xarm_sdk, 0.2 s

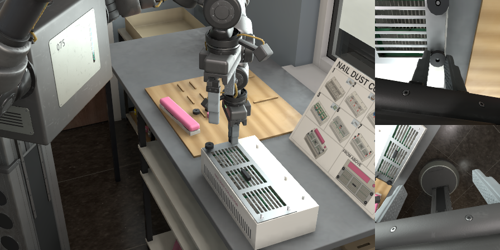R 518 -99 434, 0 0 -100, 0 -100 0, 110. L 465 247 114, 0 0 -100, -46 89 0, 24. Base. Camera 752 -1014 988, -27 80 -54, 95 31 -1
right.set_servo_cartesian([517.8, -99.2, 434.5, 180.0, 0.0, 0.0])
right.set_gripper_position(850)
left.set_servo_cartesian([465.0, 247.4, 114.5, 179.9, 0.2, -152.9])
left.set_gripper_position(184)
base.move(0.0, 0.0, 0.0)

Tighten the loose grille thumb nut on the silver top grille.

right.set_servo_cartesian([518.1, -98.9, 434.4, 180.0, 0.0, 0.0])
left.set_servo_cartesian([465.1, 247.5, 113.3, 179.9, 0.2, -150.9])
left.set_gripper_position(261)
base.move(0.1, 0.0, 0.0)
